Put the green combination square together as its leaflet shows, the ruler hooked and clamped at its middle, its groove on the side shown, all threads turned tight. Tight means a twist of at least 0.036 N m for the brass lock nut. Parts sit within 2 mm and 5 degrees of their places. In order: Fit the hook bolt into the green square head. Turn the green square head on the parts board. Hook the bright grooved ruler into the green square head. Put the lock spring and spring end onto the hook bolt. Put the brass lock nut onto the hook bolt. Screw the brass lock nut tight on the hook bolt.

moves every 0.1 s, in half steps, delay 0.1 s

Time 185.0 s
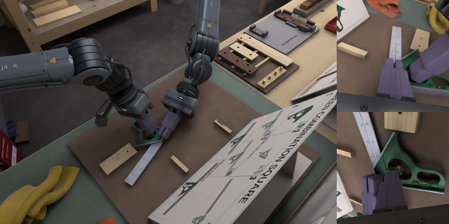C552 R491648350542590486425543550000e394577328 L498647345451539422415501553002e539578463

R505494507
R511498516
R504516513
R497528508
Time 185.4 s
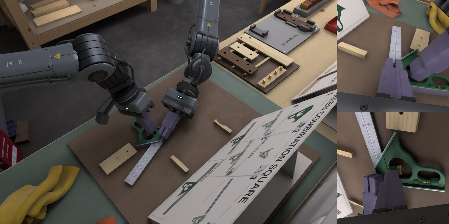C552 R492648351540590485425542550000e397578329 L498647345451539422415501553002e539578463

R489530504 L501524508
R484534501
R478536496 L502524511
R476536489 L504524513
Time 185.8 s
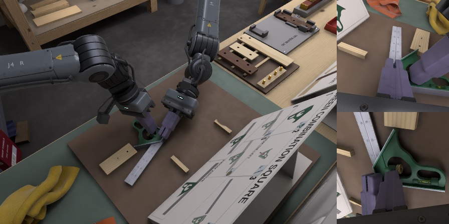C552 R492648351542589484425544550000e396578329 L498647345451539422416500554002e539578463

R472538485
R471536480 L505524515
R477530480 L504524513
R482518478 L502524511
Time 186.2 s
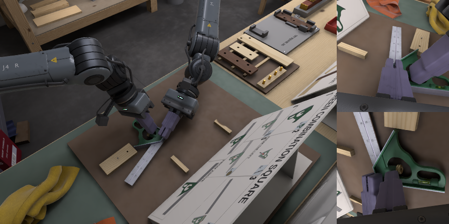C552 R492648351544589486426545550000e394578328 L498647345451539422416501554002e539578463

R481504472 L502524509
R481488472 L501524508
R492482486
hold
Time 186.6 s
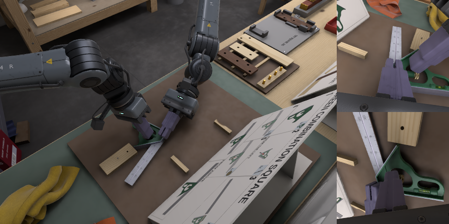C552 R489647346540590485425542550000e393576327 L498647345451539422415501553002e539578463

hold
hold
R512504523 L501522506
R523510539
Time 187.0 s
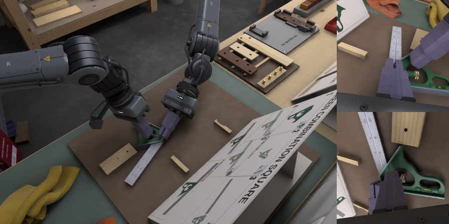C552 R489646346540590484425542550000e395576328 L498647345451539422415501553002e539578463

R517524532
R500534512
R487530502 L501522508
R482534501 L502522511
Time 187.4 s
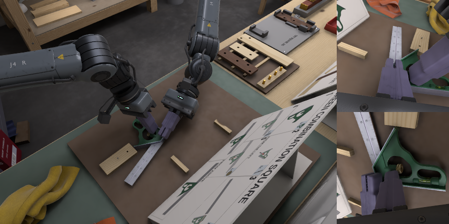C552 R492649351541590484425543550000e397579329 L498647345451540422416500554002e539577463

R477536494
R474536489 L504522513
R475536491e483502495
R476536487
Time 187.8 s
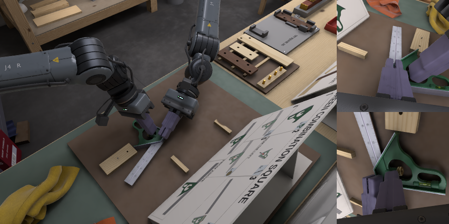C552 R491649350543589484426545550000e394578328 L498647345451540422416500554002e539578463

R480528488
R487518492 L502522509
R491506494 L501522508
R496496497
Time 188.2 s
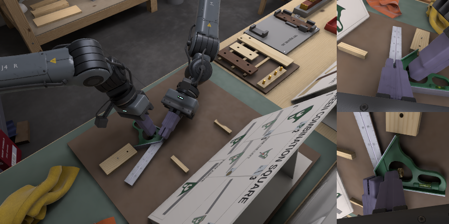C552 R491649350542589486425544550000e394578328 L498647345451539422416501554002e539578463

R503494507
R509498516
R505514515
R498528510
